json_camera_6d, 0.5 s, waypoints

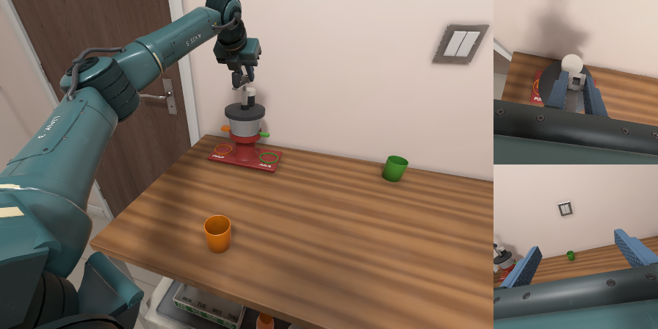R 407 -39 25, 35 -47 81, 94 19 -29, 110. L -2 -261 676, 23 30 93, 93 20 -29, 24. Base. Head 34 34. Camera 460, 0 -82 -57
{"right": {"position": [0.407, -0.039, 0.025], "rotation": [0.018, -0.862, -0.507, 0.938, 0.190, -0.290], "gripper": 0.110}, "left": {"position": [-0.002, -0.261, 0.676], "rotation": [0.274, -0.933, 0.233, 0.935, 0.202, -0.292], "gripper": 0.024}, "base": [0.000, 0.000, 0.000], "head": [0.601, 0.600]}

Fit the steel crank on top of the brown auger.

{"right": {"position": [0.407, -0.039, 0.024], "rotation": [0.018, -0.861, -0.508, 0.938, 0.190, -0.290], "gripper": 0.110}, "left": {"position": [-0.007, -0.247, 0.691], "rotation": [0.273, -0.934, 0.231, 0.935, 0.202, -0.290], "gripper": 0.000}, "base": [0.000, 0.000, 0.000], "head": [0.601, 0.600]}
